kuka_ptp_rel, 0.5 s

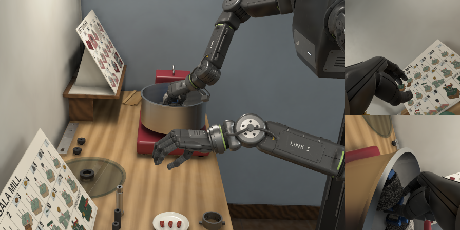R joints 69 58 -121 107 4 -68 77, 459 -355 172, 7 -56 -83, 100 10 1, 7, tips 13 25 104, 13 53 105, 6 38 53, -9 36 47, -18 35 43. L joints -14 39 0 121 3 -34 36, 501 310 303, 57 0 -82, -82 0 -57, 22, tips 12 -22 104, 18 -57 106, 3 -57 106, -11 -58 102, -23 -59 92. Torso joints 923. Base. Camera 520 1165 795, -3 -91 -40, -100 2 5

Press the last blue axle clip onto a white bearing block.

R: PTP_REL {A1 -1.59, A2 -1.36, A3 0.14, A4 -2.56, A5 -0.71, A6 1.07, A7 1.11}
R: GRIP(0.0)
L: PTP_REL {A1 0.50, A2 -0.05, A3 -0.35, A4 -0.28, A5 0.01, A6 -0.20, A7 -0.09}
